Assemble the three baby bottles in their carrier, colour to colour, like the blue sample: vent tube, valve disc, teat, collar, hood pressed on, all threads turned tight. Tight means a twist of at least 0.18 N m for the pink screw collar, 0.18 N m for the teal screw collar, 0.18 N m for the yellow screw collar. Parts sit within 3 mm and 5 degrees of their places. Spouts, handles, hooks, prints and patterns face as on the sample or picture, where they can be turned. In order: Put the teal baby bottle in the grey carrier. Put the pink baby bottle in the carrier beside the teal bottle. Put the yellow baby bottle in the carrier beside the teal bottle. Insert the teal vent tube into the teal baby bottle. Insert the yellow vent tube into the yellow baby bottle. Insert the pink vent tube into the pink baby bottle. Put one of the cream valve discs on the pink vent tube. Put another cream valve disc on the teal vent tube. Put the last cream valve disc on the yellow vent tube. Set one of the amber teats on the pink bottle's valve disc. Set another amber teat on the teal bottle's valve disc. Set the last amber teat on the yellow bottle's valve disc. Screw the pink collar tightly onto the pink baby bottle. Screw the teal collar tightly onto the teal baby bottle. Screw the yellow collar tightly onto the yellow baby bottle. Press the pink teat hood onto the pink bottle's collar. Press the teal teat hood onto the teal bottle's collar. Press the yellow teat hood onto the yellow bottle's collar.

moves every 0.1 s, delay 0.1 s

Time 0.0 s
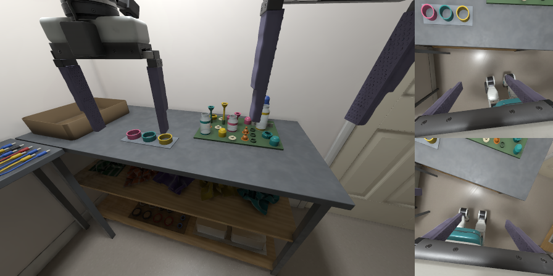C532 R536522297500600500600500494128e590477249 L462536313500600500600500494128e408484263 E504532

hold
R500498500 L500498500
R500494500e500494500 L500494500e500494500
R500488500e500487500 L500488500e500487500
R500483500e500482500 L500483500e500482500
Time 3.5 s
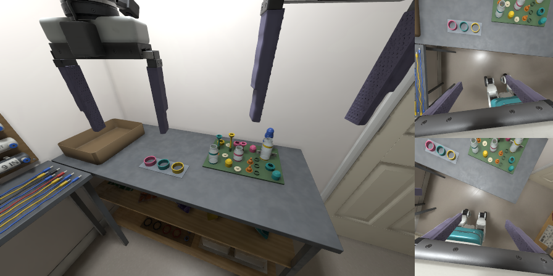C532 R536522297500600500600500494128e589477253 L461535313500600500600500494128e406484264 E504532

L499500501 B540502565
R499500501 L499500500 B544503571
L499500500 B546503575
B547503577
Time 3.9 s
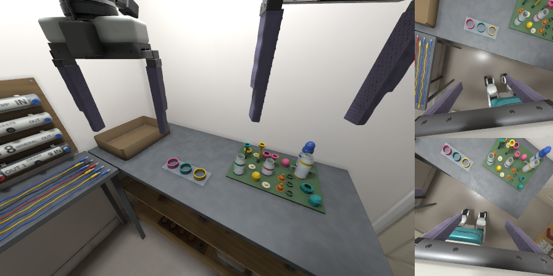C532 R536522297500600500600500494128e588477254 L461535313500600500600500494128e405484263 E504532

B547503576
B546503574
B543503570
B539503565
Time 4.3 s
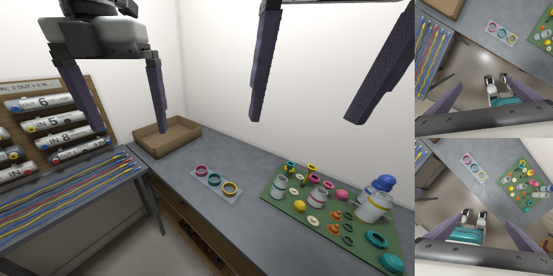C532 R535522297500600500600500494128e588477253 L461535313500600500600500494128e406484263 E504532

B535502557
B530501548
B523501537
B516501526
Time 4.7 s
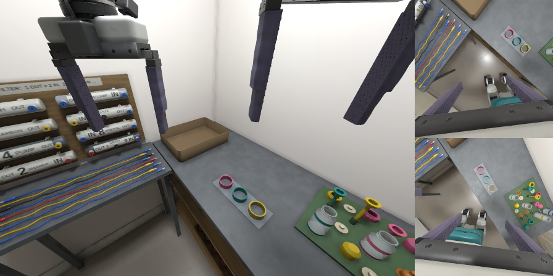C532 R535522297500600500600500494128e589476251 L461536313500600500600500494128e406484263 E504532

R500499498 L501499499 B509500515
R501499498
hold
hold
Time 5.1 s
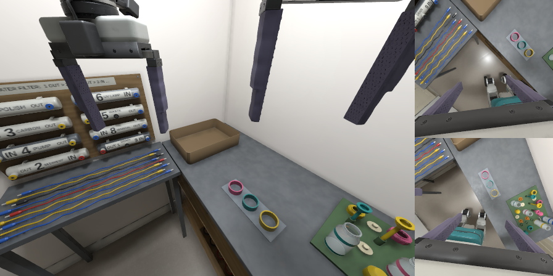C532 R536522297500600500600500494128e589476249 L462535313500600500600500494128e408484263 E504532

hold
hold
hold
hold
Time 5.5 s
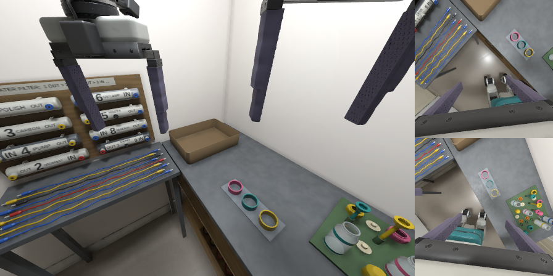C532 R536522297500600500600500494128e589477249 L462535313500600500600500494128e407484264 E504532

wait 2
E494502
E472507
E440516
E406525
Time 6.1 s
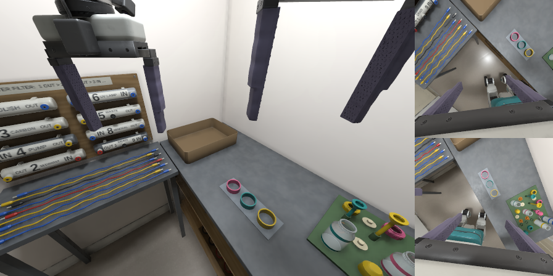C533 R533522298500600500600500497128e589476252 L459535312500600500600500498128e406483261 E502532

E381532
E369535
E373534
E393529
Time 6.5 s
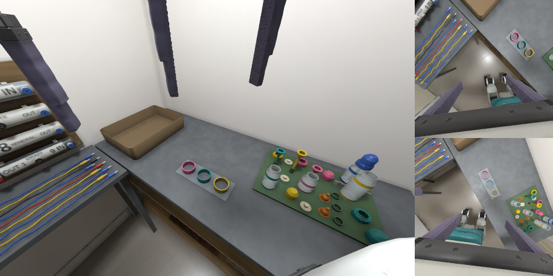C541 R494519305500600500588500548128e565473294 L422532280500600500587500549128e403480209 E472540

E426520
hold
hold
hold
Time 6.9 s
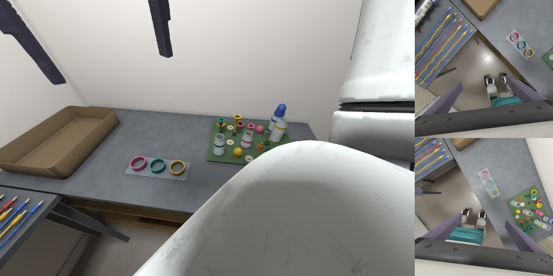C546 R470517300500600500568500573128e542472311 L410530253500600500568500573128e414479180 E453545

hold
hold
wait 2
R506505505500502500500
R512511512501504501500
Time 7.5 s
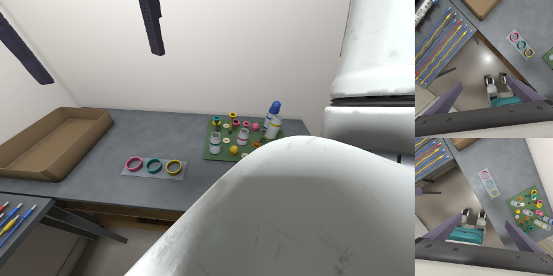C546 R470517300500600500568500574128e542472312 L410530252500600500567500574128e415479179 E453545

R520519521501506501500
R526524527501508501500e530519525
R530527531501509502500e534524527
R531529532502510501500e534529527
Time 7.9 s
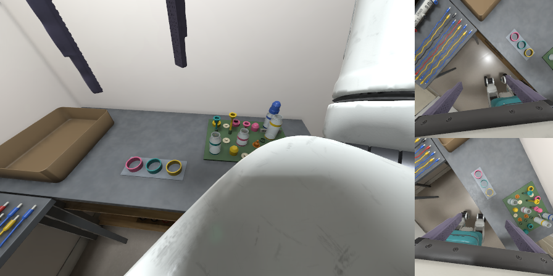C546 R479526310498600502575500566128e554479321 L410530252500600500567500574128e415479179 E453545

R532529532502510501500
R531529532502510501500
R531528532502510501500e531535518
R532528532503510500500
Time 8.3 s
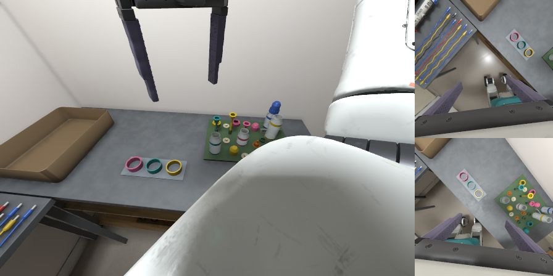C546 R493539324496600505584501554128e569494331 L410530252500600500567500574128e415479179 E453545

R532529532503509500500
R531529532502509500500e528541509
R531528532502510501500e526543506
R532529532503510500500
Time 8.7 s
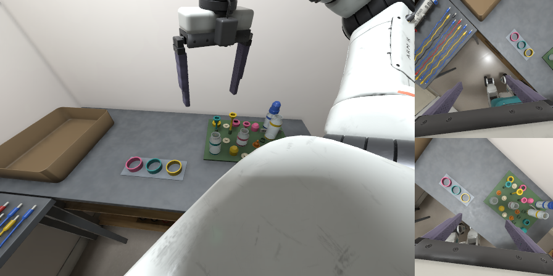C546 R506552338496600508591501541128e582512335 L410530252500600500567500574128e415479179 E453545

R532529532503510500500
R531529531502510500500
R532528532503510500500
R532528532503510500500
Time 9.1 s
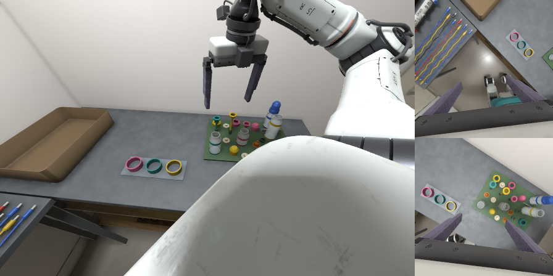C546 R518563350496599512596501529128e590525334 L410530252500600500567500574128e415479179 E453545

R530529531503509500500
R528528529503508500500
R521523522502507500500
R513516514
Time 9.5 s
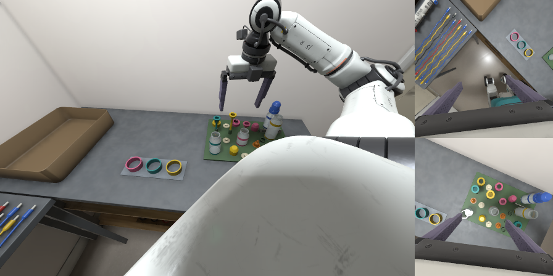C546 R532575364497599516599501515128e597541329 L410530252500600500567500574128e415479179 E453545

R506508506501502499500
hold
hold
hold
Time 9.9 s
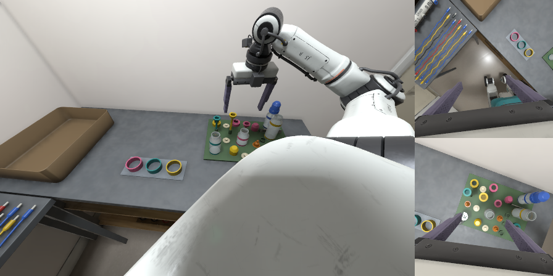C546 R535580368498599517599500511128e599544328 L410530252500600500567500574128e415479179 E453545

hold
L499501500
L497504502500500501500
L492511505500500503500
L487519509500501504500e491507507
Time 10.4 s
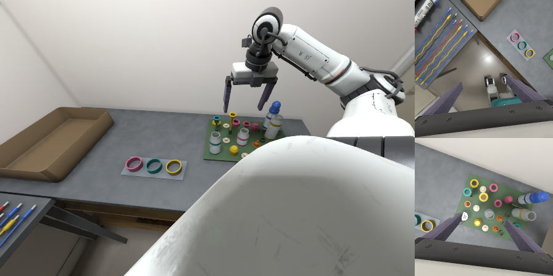C546 R535580368498599517599500511128e599544328 L408532253498600500567501574128e414479180 E453545

L482526514500502506500e487512510
L478532517501503508500e485515512
L477538520502504509500e483517513
L476543524503506510500e481521514
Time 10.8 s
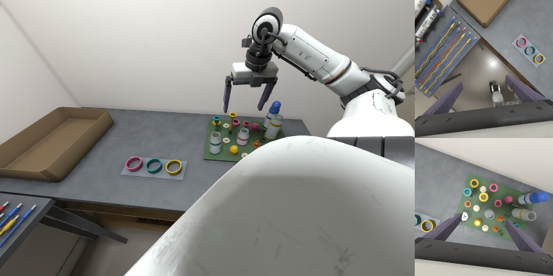C546 R535580367498599517599500511128e599544327 L401544259489599501569507572128e410483183 E453545

L476548528504508511500e480526515
L480551531505510511500e480530515
L486552534507513510500e480533514
L493552537510515509500e481536512
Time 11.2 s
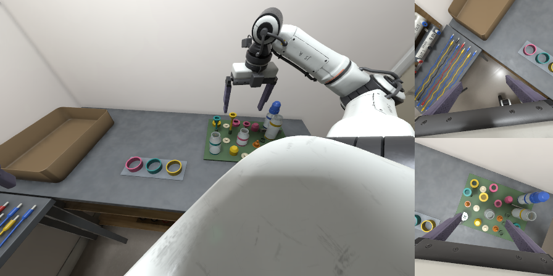C546 R535580367498599517599500511128e599544327 L391565272474596508576515563128e401494191 E453545

L502550539512516508500e482540511
L512548540513518507500e484541510
L522544540515519505500e486543508
L532538538516520502500e488545505
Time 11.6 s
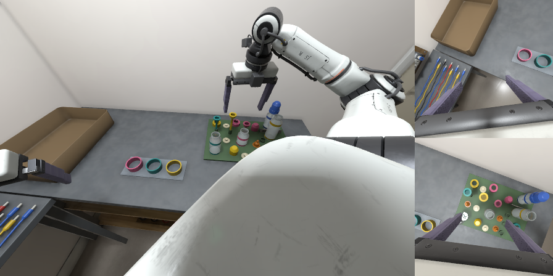C546 R535580367498599517599500511128e599544327 L395589291469588535590515541128e392516197 E453545

L540532534516520501500e490545502
L546525530516520499500e493543500
L550518525516519498500e495540497
Re501498499 L550512519516517497500e497537498
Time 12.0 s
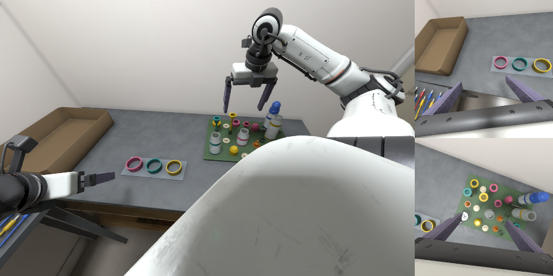C546 R535580367498599517599500511128e599544328 L414601304484577561598508516128e389534198 E453545

L549506514515515497500e499533496
R500500500 L545502509513514497500e501530496
L540500506511512496500
L532498504510509497500
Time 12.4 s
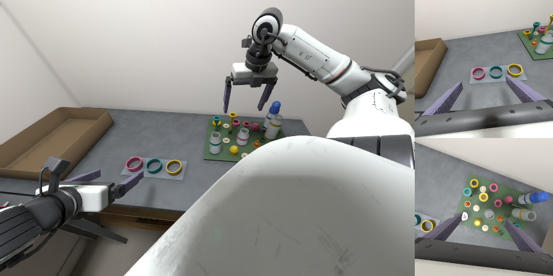C546 R535580368498599517599500511128e599543327 L434603309501564577600502497128e389547197 E453545

L524497502508507498500
L516498500505505498500
L507499500
L502500500
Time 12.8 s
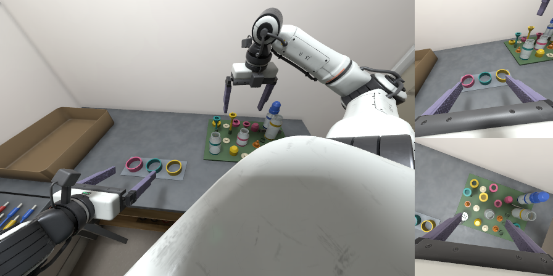C546 R535580368498599517599500511128e599543327 L441602310509557581599500489128e390551196 E453545

hold
hold
hold
R495500498499499500460
R488501495498498500460
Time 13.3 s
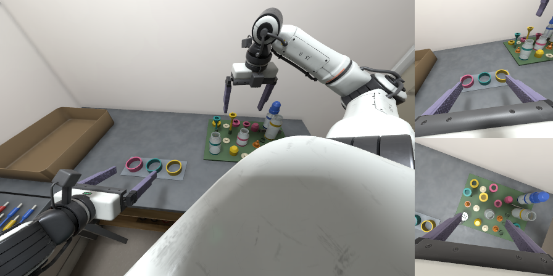C546 R534580367498599517599500512128e599543328 L441602310509557581599500489128e390552196 E453545

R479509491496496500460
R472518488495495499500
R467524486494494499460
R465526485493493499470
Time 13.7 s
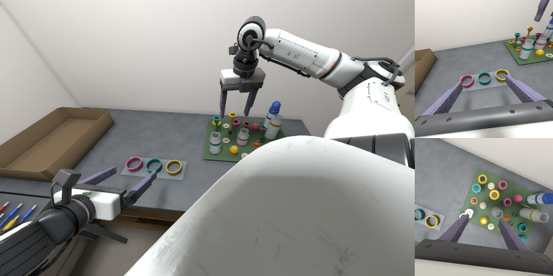C546 R525585363499599511598499517078e596538331 L441602310509557581599500490128e390552196 E453545

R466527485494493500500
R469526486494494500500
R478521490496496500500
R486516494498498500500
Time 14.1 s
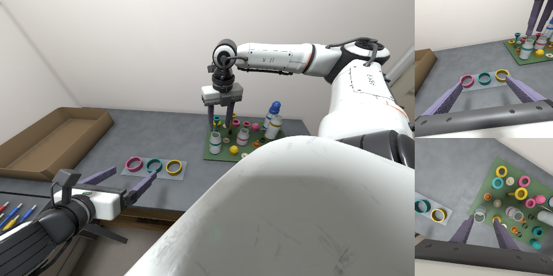C546 R511597357500600501596499527058e585529337 L441602310509557581599500490128e390552196 E453545

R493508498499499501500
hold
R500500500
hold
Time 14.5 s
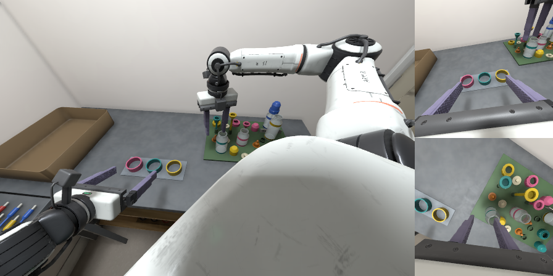C546 R509600356500600500596500528058e582528339 L441602310509557581599500489128e390552196 E453545

hold
hold
R507501502
R515504503
R519508503
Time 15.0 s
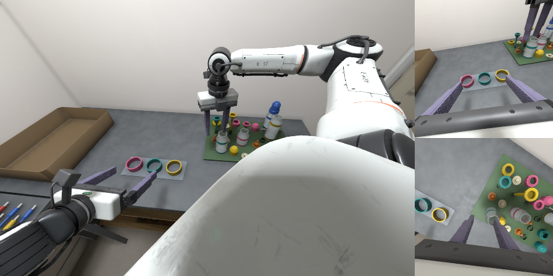C546 R510600356500600500596500528058e583528339 L441602310509557581599500489128e390552196 E453545

R518511503500499500500
R511513502
R504513501
R501508500
